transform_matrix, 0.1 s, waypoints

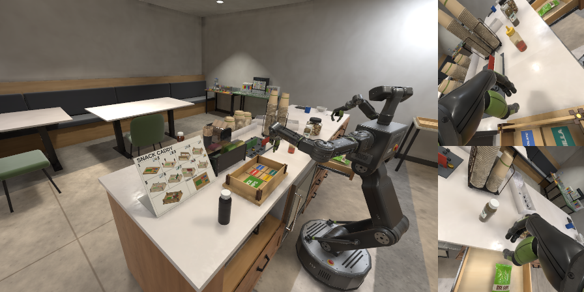R 414 -289 455, 0 -1 -100, 100 0 0, 21, tips 15 29 124, 24 65 125, 7 65 125, -10 41 66, -21 40 59. L 409 447 341, 7 -2 -100, -52 85 -5, 21, tips 15 -29 125, 24 -65 125, 7 -65 126, -10 -40 65, -22 -39 57. Base. Camera -343 1397 888, 76 -49 -43, -53 -85 4
right matrix: -0.001 1.000 0.004 0.414 1.000 0.001 -0.007 -0.289 -0.007 0.004 -1.000 0.455; gripper: 0.021; thumb: 0.015 0.029 0.124; index: 0.024 0.065 0.125; middle: 0.007 0.065 0.125; ring: -0.010 0.041 0.066; little: -0.021 0.040 0.059
left matrix: -0.852 -0.520 0.069 0.409 -0.522 0.853 -0.020 0.447 -0.049 -0.053 -0.997 0.341; gripper: 0.021; thumb: 0.015 -0.029 0.125; index: 0.024 -0.065 0.125; middle: 0.007 -0.065 0.126; ring: -0.010 -0.040 0.065; little: -0.022 -0.039 0.057
base: 0.000 0.000 0.000

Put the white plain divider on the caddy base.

right matrix: -0.001 1.000 0.004 0.414 1.000 0.001 -0.006 -0.289 -0.006 0.004 -1.000 0.455; gripper: 0.020; ring: -0.010 0.041 0.065
left matrix: -0.713 -0.696 0.079 0.450 -0.699 0.715 -0.015 0.405 -0.046 -0.066 -0.997 0.343; gripper: 0.022; ring: -0.010 -0.040 0.066; little: -0.021 -0.039 0.059
base: 0.000 0.000 0.001
